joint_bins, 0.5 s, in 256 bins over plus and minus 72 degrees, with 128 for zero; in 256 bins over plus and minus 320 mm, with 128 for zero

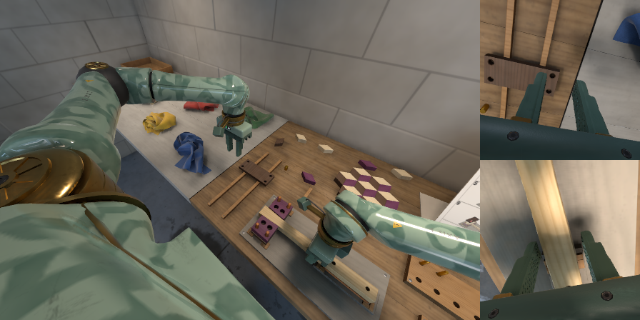R joints 90 11 -110 104 -126 84 -18, 366 -1 44, 0 0 -100, 100 0 0, 48. L joints 98 68 -101 107 118 -98 69, 439 367 141, -1 0 -100, -1 100 0, 32. Torso joints 357. Base. Camera 120 54 554, 52 46 -72, 67 -75 0

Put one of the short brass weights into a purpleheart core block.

138 134 133 138 135 135 126 111 122 81 128 80 130 135 122 73 128 128 128 128
